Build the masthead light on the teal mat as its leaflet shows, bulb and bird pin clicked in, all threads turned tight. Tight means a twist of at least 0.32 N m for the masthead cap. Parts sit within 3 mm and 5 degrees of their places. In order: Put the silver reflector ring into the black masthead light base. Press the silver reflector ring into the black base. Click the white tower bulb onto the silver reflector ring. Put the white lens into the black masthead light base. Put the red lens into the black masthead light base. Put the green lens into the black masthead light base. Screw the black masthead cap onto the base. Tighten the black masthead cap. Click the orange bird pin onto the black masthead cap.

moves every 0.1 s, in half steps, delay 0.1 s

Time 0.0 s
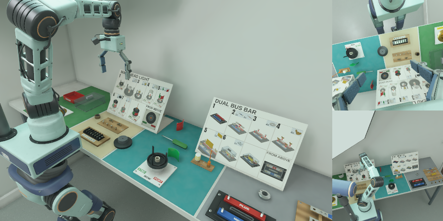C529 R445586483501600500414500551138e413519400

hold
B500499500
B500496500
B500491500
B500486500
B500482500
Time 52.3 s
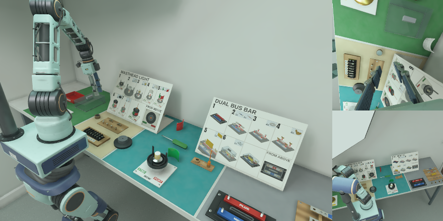C529 R400636544518598498509500600044e387518472

hold
R498500502
hold
R500500500
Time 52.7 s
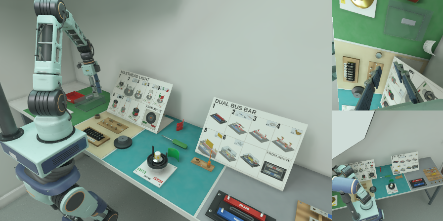C529 R399638546516599498510500600044e389519474

R500500500500500500518
R503502510
R506502529502500502500
R512504555
R518508580500500504500
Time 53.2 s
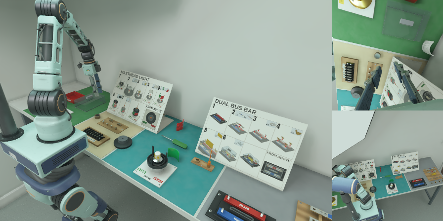C529 R400638549515599499510500600044e389520476

R521510596500500504500
R525510602502500504500
R523508602
R523508602504500504500
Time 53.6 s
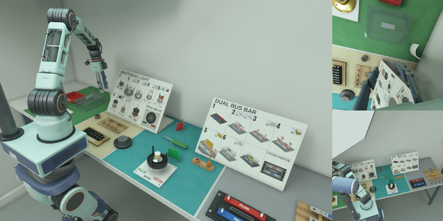C529 R404640568512599498510501600062e392531490

R522512604
R524514604504500504500
R518532586
R512556557
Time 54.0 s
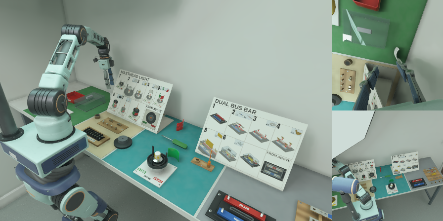C529 R409642590509600499510500599062e396550506

R506562531502500500500
R501552512
R500532502
R498516500
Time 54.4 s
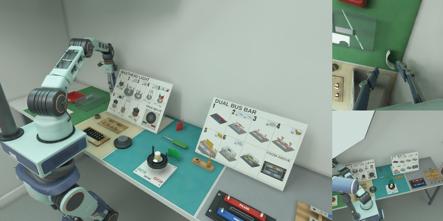C529 R411654598508600499510500599062e397564514

R500506502
R500504500
hold
hold
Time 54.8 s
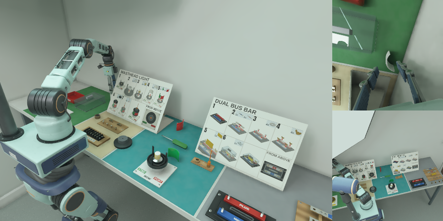C529 R411656598509600499510500599062e397564514

hold
R500502500
R496510500
R494522500500498500500
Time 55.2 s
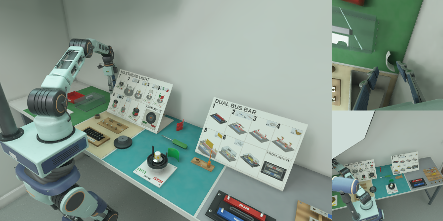C529 R411657598509600500510500599062e397564514

R494528500
R498530500
R500526500
R500522500
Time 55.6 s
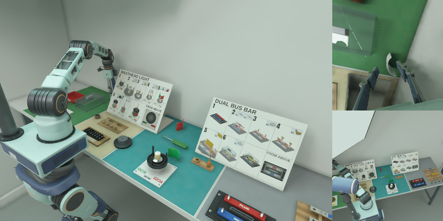C529 R410663598509600499509500600062e397566514

R500512500
R500506500
hold
hold
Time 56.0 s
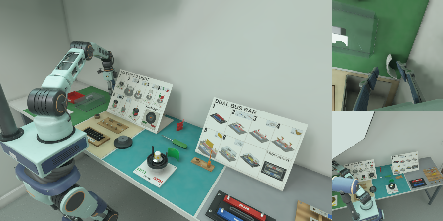C529 R410665598509600500509500600062e396568515

hold
R500498500500500500460
R500500500500500500460
R500500500500500500460
R500500500500500500460
R500500500500500500460
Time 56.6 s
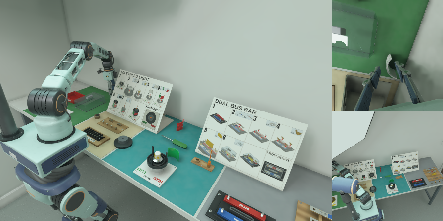C529 R410665598509600500509500600043e397568515

R500500500500500500470
hold
hold
hold
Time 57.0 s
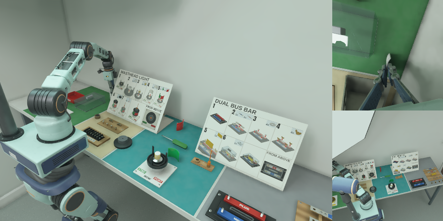C529 R410665598509600500509500600005e397568515

hold
hold
hold
R500480500
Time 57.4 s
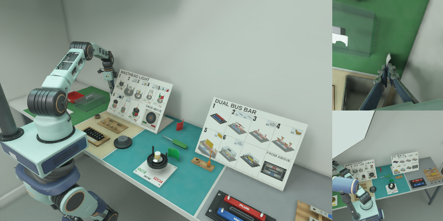C529 R410665598509600500509500600004e397568515

R500456500
R500428498
R500410498
R500396496
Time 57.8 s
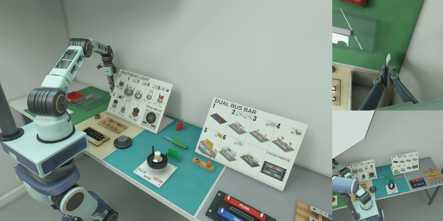C529 R410654598509600500509499600004e396563513

R497398488500498500500
R491428457500486500500
R483458425498472500500e503398432
R477482402498464500500
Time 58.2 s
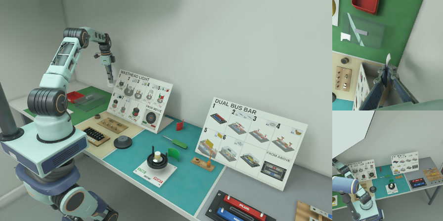C529 R409636592509600501502499600004e396551507

R476494396498460500500
R476500394498460500500
R478500392498462500500
R488500391496460500500
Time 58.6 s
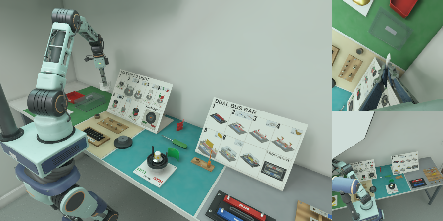C529 R403634569509600504472498596004e396529488

R502502394496458502500
R529502400496458502500
R551500407496458500500
R564500414498458500500
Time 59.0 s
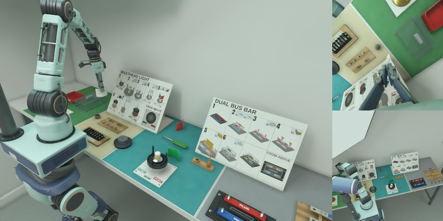C529 R407634547507600506444499583004e397518470

R570500419498458500500
R574498421498460500500
R574498423498460500500
R576498421498458500500
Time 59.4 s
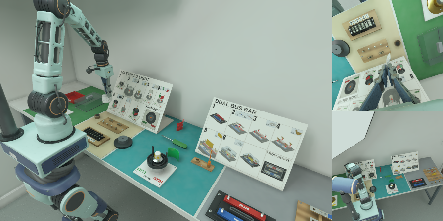C529 R422633530505600508421499562004e400512456

R574498421498458500500
R574498423498460500500
R574500423498460498500
R574500423498458498500
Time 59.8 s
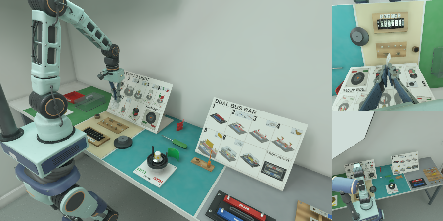C529 R439633513502600509406499535004e401510447

R572498421498458498500
R572498421498458500500
R572498421498458500500
R572498421498458500500
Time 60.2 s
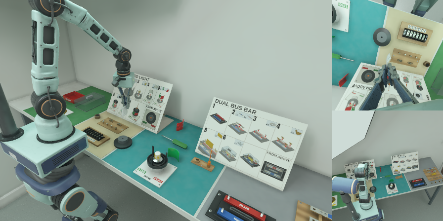C529 R455633495500600509400499504004e403510442

R568498421500460498500
R568500419500458498500
R570498417498458498500
R568498419498458500500
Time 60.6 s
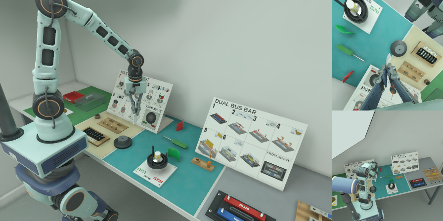C529 R470632478498600509404500474004e408510440

R568500419498458500500
R568500417498458498500
R568498417500460498500
R568498417500460498500
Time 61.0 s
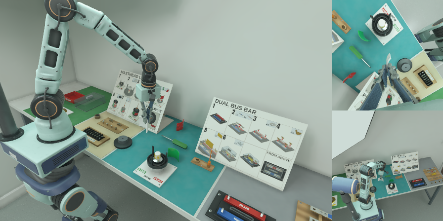C529 R485632459495600507416500445004e417512438

R568498419498460500500
R566500421498464500500
R562502426500470498500
R546508445500482498500
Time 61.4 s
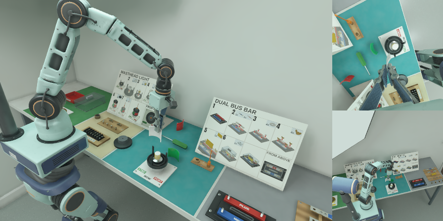C529 R500632442493600506434500424004e428517435

R529516466
R513516485
R504510494
hold
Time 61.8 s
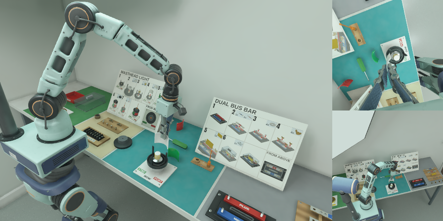C529 R506635435493600506439500421004e435520433

hold
R500500502
hold
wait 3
R498518502
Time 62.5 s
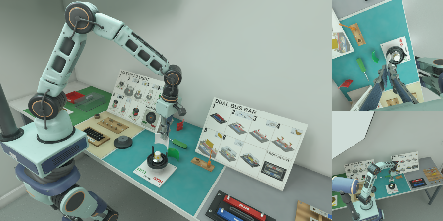C529 R506635435493600505439500421004e435520433

R496536502500498500500
R496548498
R494552494
R496546496
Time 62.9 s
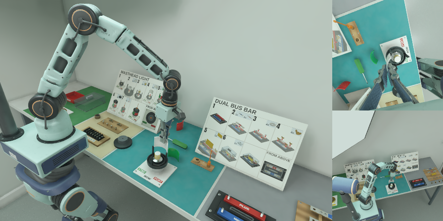C529 R505642435493600505439500421004e437522433

R498534498
R498526498
R498522498
R498518498
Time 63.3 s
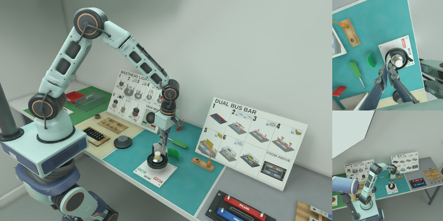C529 R505650435494600506439501421004e441524433

R498516500
R498510500
hold
hold
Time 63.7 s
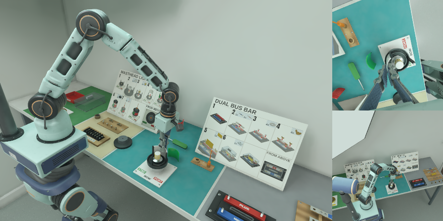C529 R505653435494600506439501421004e443525432

R498508500498500502512
hold
hold
hold
hold
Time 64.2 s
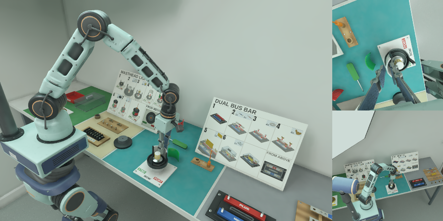C529 R504654435493600505439500421018e443526433

hold
R500480500
R502458502500502500540
R507442515500512498540
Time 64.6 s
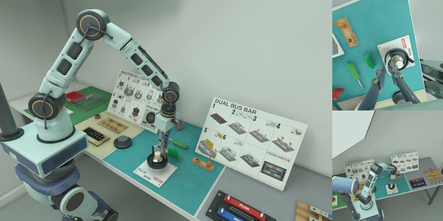C529 R505651435493600505439500421018e442525433

R513440535500524498540
R523460564498540500536
R532486589498554500500
R539500603498562498500
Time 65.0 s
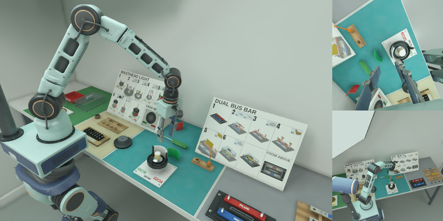C529 R508641445495600506422500437059e438522436

R539504603498564498500
R537504603496564498500
R537504601496564498500
R539504603498566498500
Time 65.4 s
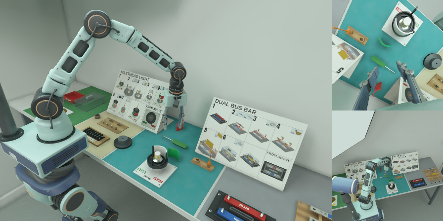C529 R516641467499600504402500480061e441526448

R539504601498566500500
R539504601498566500500
R537506601498566500500
R537512599498566500500
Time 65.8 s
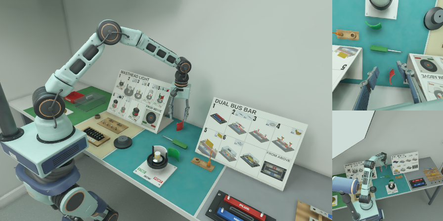C529 R524642490500600502404500529061e446536463

R535520593498562500500
R527538572498548500500
R520554554500534500500
R512556529500518498500
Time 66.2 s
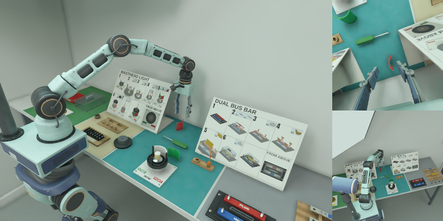C529 R531648508500600500424500565061e452551476

R507544511
R502526502502500498500
R500512500
R500504498
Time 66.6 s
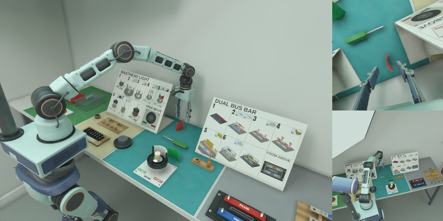C529 R532657511500600500427500569061e454558479

R500502500
hold
hold
hold
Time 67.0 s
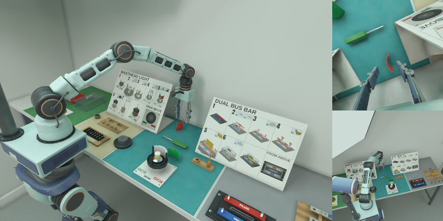C529 R532657511500600500427500569061e454558479

R496510496500498500500
R494520494
R494526496500498500500
R498528500
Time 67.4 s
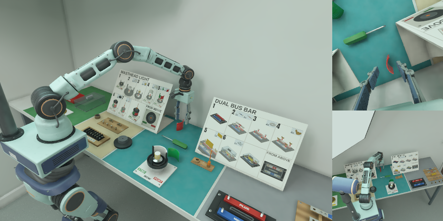C529 R531660510500600500427500568061e454558479

R500524500
R500518500
R500512500
hold
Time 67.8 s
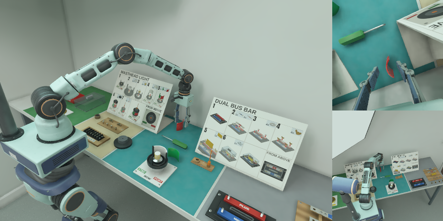C529 R531665510500600500426500567061e455560479

hold
hold
R500500500500500500460
R500500500500500500460
R500500500500500500460
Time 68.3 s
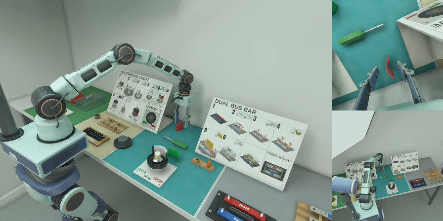C529 R531665510500600500426500568060e455560479

R500500500500500500460
R500500500500500500461
hold
hold
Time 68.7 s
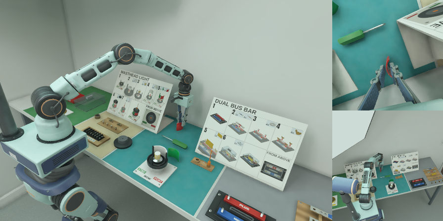C529 R531665510500600500426500568011e455560479

hold
hold
hold
hold
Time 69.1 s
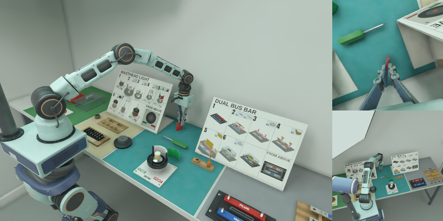C529 R531665510500600500426500568004e455560479

hold
R500482500
R500460500
R500432498
R498412494
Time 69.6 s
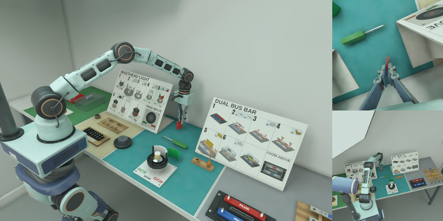C529 R531661510501600500426500568004e455558479

R495402484
R490404467500502502500
R482426443500508502500
R474450420500516502500
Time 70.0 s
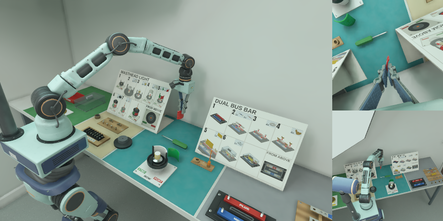C529 R530641506501600500427500568004e450548475

R469474405500518502500e464442467
R469490403498516502500
R469498401498516500500
R467498397498516500500
